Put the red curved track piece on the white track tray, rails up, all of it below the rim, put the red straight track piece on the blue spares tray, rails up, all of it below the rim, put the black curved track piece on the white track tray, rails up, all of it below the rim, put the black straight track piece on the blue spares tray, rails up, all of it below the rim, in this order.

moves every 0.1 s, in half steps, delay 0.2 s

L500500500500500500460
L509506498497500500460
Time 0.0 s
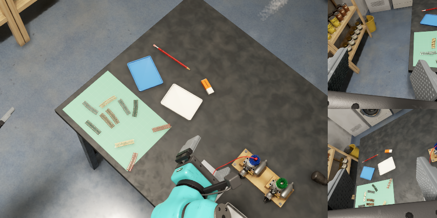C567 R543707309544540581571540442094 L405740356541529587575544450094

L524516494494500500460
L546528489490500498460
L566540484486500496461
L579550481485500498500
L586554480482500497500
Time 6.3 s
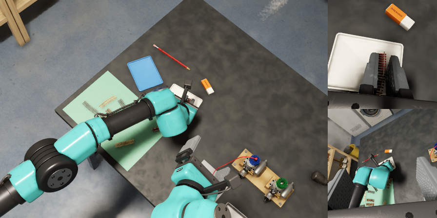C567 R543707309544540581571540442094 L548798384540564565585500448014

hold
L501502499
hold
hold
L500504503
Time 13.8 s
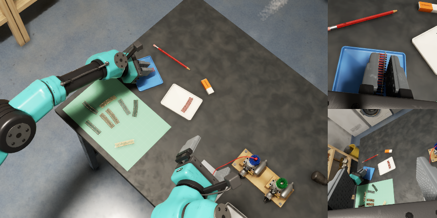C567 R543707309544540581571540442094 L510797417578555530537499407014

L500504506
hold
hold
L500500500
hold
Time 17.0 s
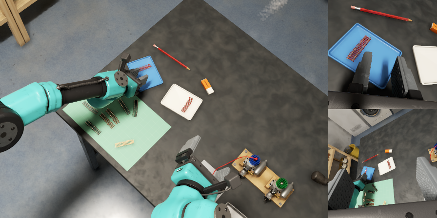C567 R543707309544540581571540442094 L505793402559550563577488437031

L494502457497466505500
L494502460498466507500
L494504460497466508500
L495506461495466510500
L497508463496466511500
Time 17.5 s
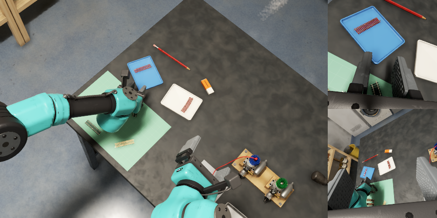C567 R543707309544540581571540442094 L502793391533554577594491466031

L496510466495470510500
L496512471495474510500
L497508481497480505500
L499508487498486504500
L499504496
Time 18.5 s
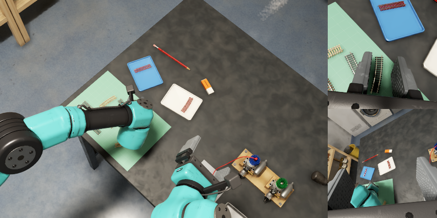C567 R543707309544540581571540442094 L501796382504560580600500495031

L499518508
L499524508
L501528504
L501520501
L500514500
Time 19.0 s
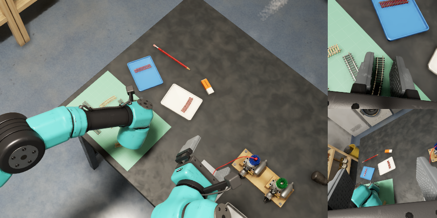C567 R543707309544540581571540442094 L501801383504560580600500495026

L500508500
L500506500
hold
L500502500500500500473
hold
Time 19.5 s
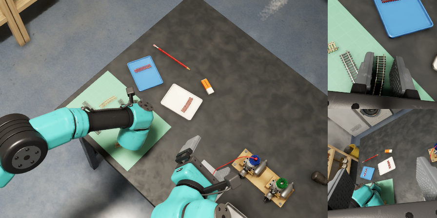C567 R543707309544540581571540442094 L501804383504560580600500495026

hold
hold
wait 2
L501490499
L506478500501502499500
L525468507497508500500
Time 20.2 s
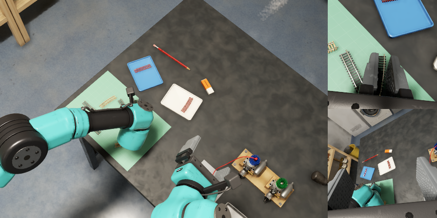C567 R543707309544540581571540442094 L501804383504560580600500495014

L546466516493514501500
L570472521491524502500
L591482524491532502500
L599492527493536501500
L598498526499538499500
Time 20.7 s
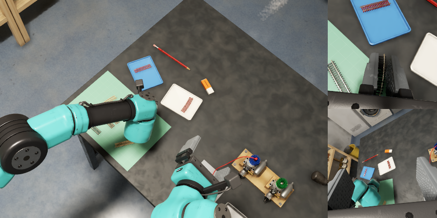C567 R543707309544540581571540442094 L513796386514564576598501481014

L586506522502536496500
L575512519504530496500
L553514515507522496500
L536514508506516498500
L518508505503508497500
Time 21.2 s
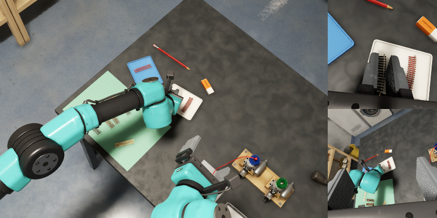C567 R543707309544540581571540442094 L536796392536564568588500453014

hold
hold
hold
L499506501
L500512503501502499500
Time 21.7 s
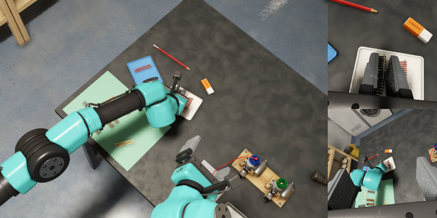C567 R543707309544540581571540442094 L540798392541562568586500448014

L500516503
L500518500501500499500
L500516500
L500512500
hold
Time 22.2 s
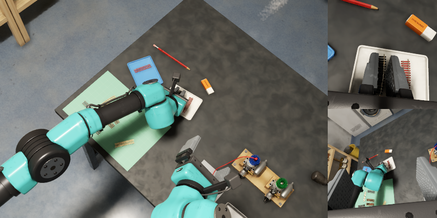C567 R543707309544540581571540442094 L540802393542560568585500448014

L500504500500500500510
L500502500500500500508
hold
hold
hold
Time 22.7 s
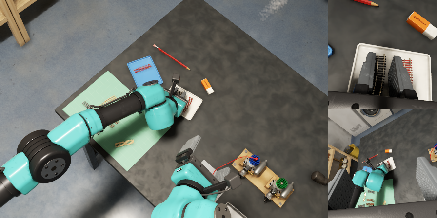C567 R543707309544540581571540442094 L540803393542560568585500448022

hold
R490512506499494499460 L497492500
R478526517496488496460 L489482496
R464542526493480493460 L471470491499500501500
R451556532492474491460 L453462486496500504500
R444566539491470490460 L433456479494498505500
R441570542491468490467 L418456474493498507500
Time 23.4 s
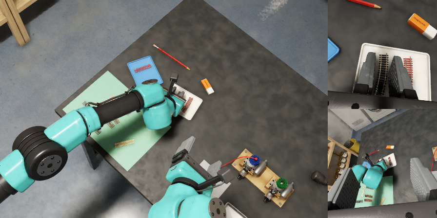C567 R537714313536541584579535449069 L535798392541561568585500448022

R438574542491466490500 L408452472493498507500
R437574540491464490500 L408456472491498508500
R435574541492464491500 L407456470491498508500
R438572542493466493500 L405458471491498508500
R438574539493464493500 L407458470491498508500
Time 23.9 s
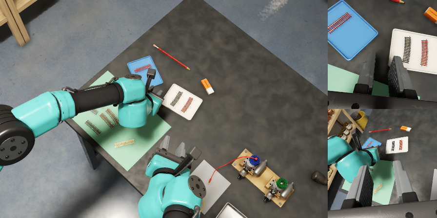C567 R520734325512547588594523475031 L512786385537567564586502449022

R437574540495464491500 L405460471491498508500
R437574540496464493500 L407460470491498508500
R437574540496464493500 L407460470491498508500
R437572540496464493500 L405460471491498508500
R435572539498464494500 L405462471491498508500
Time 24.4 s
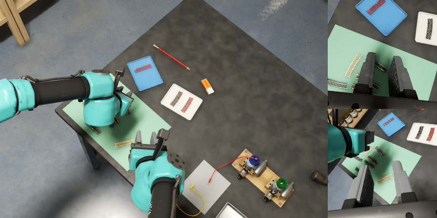C567 R503754336486551585599515507031 L486774377531574560587504450022

R437572540499464496500 L407462470490498506500
R434572540500462494500 L404462470490498506500
R434570540502464493500 L403464471493498507500
R437570537502464493500 L405466471493498507500
R435570539502464493500 L412472473491498508500
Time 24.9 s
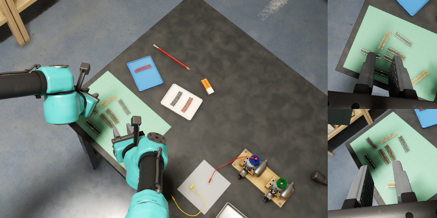C567 R486774348461554575591509541031 L460764370525580555587506451022

R435570539502464493500 L421478474493498507500
R438562536503468495500 L437486481494500505500
R444550531504472496500 L460492488
R459538523504478496500 L479498494
R472524517503486497500 L493500498499498501500
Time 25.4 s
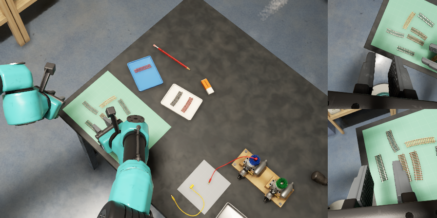C567 R468792358442555560573503568031 L439757364521584550587508452022

R487512509501494499500
hold
hold
R500500500500500500500
R499502501500500500496
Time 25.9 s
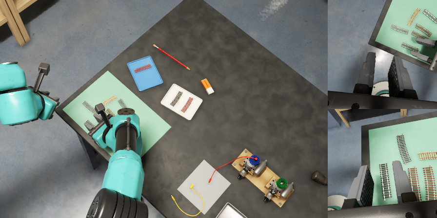C567 R463797361438555556567500574031 L438757363520584550588508452022

R494510502500498500500
R488518505
R488526505500498500500
R493528504
R499522501
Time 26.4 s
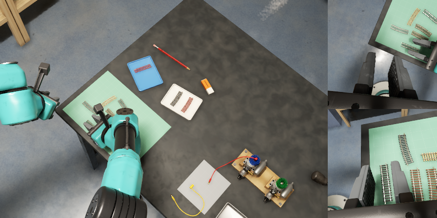C567 R461800362437555555566500575027 L438757363520584550588508452022

R500514500
R501508501
R500504500
R500502500
hold
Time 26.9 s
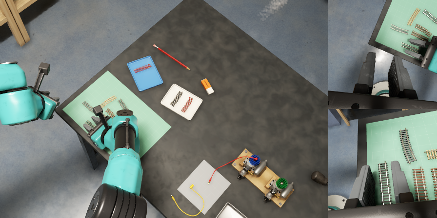C567 R461804363437555555566500575027 L438757363520584550588508452022

R500500500500500500473
hold
hold
hold
hold
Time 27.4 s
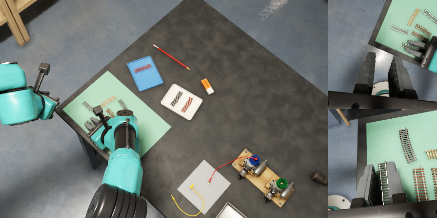C567 R461804363437555555566500575015 L438757363520584550588508452022

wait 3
R501492501501500499500
R504482504
R509476510503508497500
R517476517503518495500
R524478524502526493500
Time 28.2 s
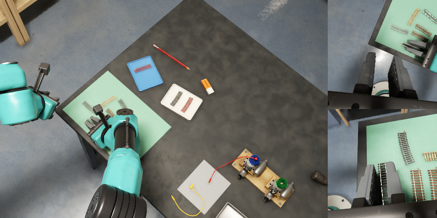C567 R462801364439555557567498574015 L438757363520584550588508452022

R531480532502532493500
R533484535502534493500
R533488537501534492500
R533492537501534492500
R535494536499536493500
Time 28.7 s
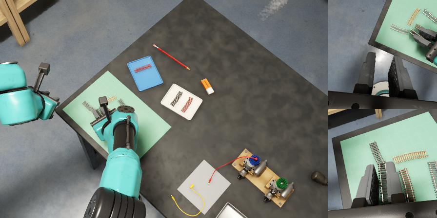C567 R470796372462558572585492552015 L438757363520584550588508452022

R536496535499536493500
R535496536499534493500
R536496538500534494500
R536496538500536494500
R536498538500536494500
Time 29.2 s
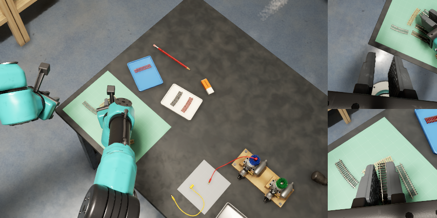C567 R480795382490560580597487521015 L438757363519584550588508452022

R536498538499534496500
R536498538499536496500
R537498536500536497500
R535498536500534497500
R537500536500534497500
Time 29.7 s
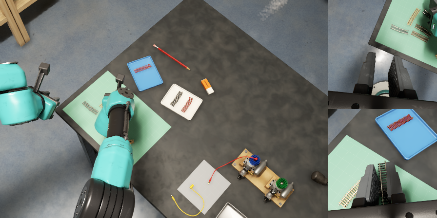C567 R490794392519560577598484488015 L438757363519584550588508452022

R536502535501536499500
R535502533503536500500
R533502532504534502500
R533504532504534502500
R535504530505534503500
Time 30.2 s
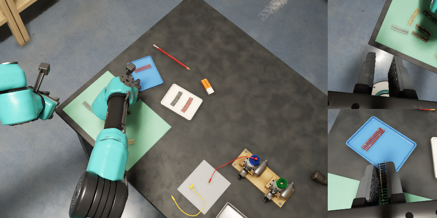C567 R500795401543560567589484457015 L438757363519584550588508452022

R534506529505534503500
R532506528508534503500
R528508526511534504500
R526508520514530504500
R520510517514524504500
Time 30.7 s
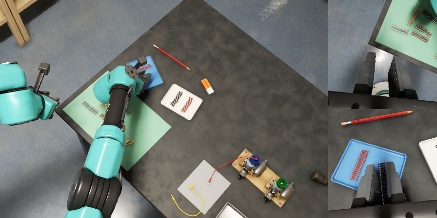C567 R509796408561558554571491430015 L438757363520584550588508452022

R515506511511518504500
R508506506508512501500
hold
R501502501
hold
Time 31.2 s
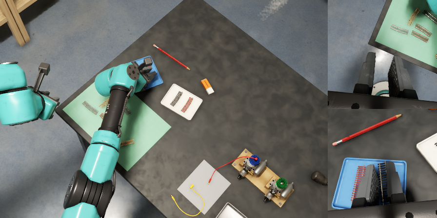C567 R513798411567555549559499420015 L438757363520584550588508452022

hold
R496506501501500501500
R494512502
R494518502501498501500
R497518500
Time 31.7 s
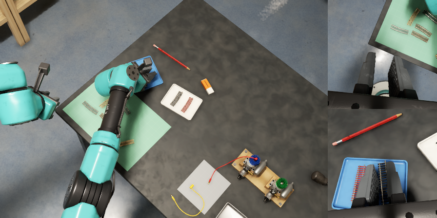C567 R512799411567555550559500420015 L438757363520584550588508452022

R500514500
R499512501
R500510500
R500504500500500500510
R500502500500500500508
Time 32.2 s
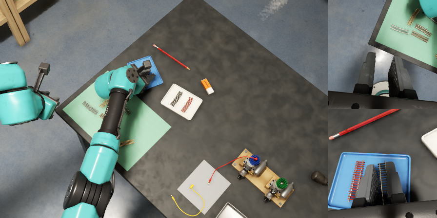C567 R512803411566555551560501420015 L438757363520584550588508452022

hold
hold
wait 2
R500490500
R499478499
R498458494
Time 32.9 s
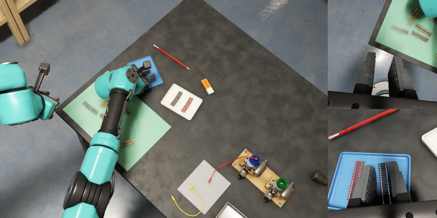C567 R512803411566555551560501420023 L438757363520584550588508452022

R497442487500500500517
R493428471
R490424458
R485426449
R485440447
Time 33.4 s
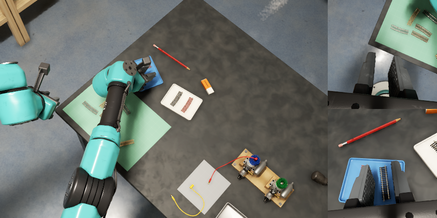C567 R510789407567555551560501420037 L438757363520584550588508452022

R489458457
R492476470
R497490484
hold
hold
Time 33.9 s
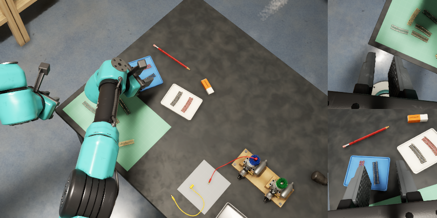C567 R507776396566555551560501420040 L438757363520584550588508452022

hold
hold
hold
hold
hold
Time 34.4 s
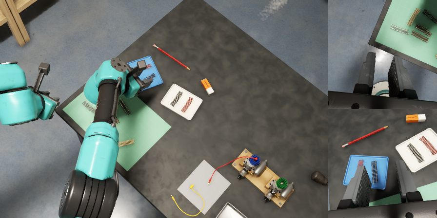C567 R507776395566555551560501420040 L438757363520584550588508452022

hold
hold
hold
hold
hold
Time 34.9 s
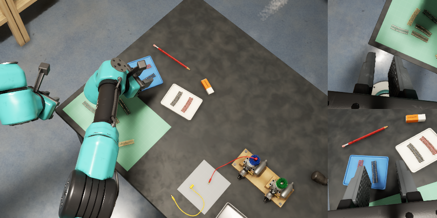C567 R507776395566555551560501420040 L438757363520584550588508452022

done
